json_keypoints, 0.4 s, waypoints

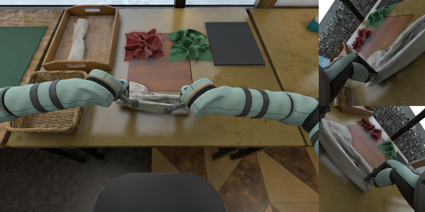R 422 -86 54, -9 0 -100, 100 -1 -9, 0, tips 13 40 103, 20 38 104, 3 42 106. L 447 120 54, -8 1 -100, -99 9 9, 0, tips 10 -31 106, 15 -41 105, 2 -38 105. Base. Head 0 52. Camera 163 0 542, 46 0 -89, 0 -100 0
{"right": {"points": [432.7, -85.2, 173.4, 412.1, -85.5, 54.8, 432.0, -85.6, 53.0], "thumb": [12.7, 40.0, 103.2], "index": [19.7, 38.0, 104.2], "middle": [3.3, 42.1, 105.9]}, "left": {"points": [457.2, 117.9, 173.1, 437.1, 120.4, 54.4, 457.0, 118.7, 52.7], "thumb": [10.5, -30.9, 105.7], "index": [14.5, -40.6, 104.7], "middle": [2.2, -38.3, 105.4]}, "base": [0.0, 0.0, 0.000], "head": [0.000, 0.899]}

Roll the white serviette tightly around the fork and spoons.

{"right": {"points": [453.6, -86.2, 187.0, 427.4, -86.0, 69.5, 447.5, -86.6, 66.7], "thumb": [13.7, 49.6, 98.9], "index": [16.7, 31.4, 101.1], "middle": [4.0, 35.4, 102.4]}, "left": {"points": [479.4, 118.2, 187.4, 454.0, 120.6, 69.8, 473.8, 118.9, 67.2], "thumb": [14.4, -50.1, 99.1], "index": [16.1, -31.5, 101.1], "middle": [3.6, -33.5, 102.8]}, "base": [-0.1, -0.2, 0.000]}
